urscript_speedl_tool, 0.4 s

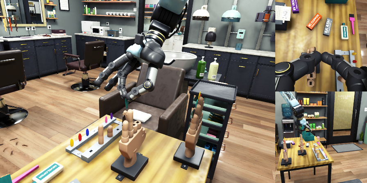R -18 210 512, -40 81 -43, -84 -13 53, 0, tips 0 -11 174, 30 95 177, 0 9 177, -30 95 176. Base. Camera 493, 2 37 93, 100 -5 0

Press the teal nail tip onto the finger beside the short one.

speedl(in_tool([-0.008, -0.008, 0.013, 0.00, 0.00, 0.00]), a=5)
rq_move(255)
set_thumb([0.000, 0.000, 0.000])
set_index([0.000, 0.000, 0.000])
set_middle([0.000, 0.000, 0.000])
set_ring([0.000, 0.000, 0.000])
set_base([0.000, 0.000, 0.000])
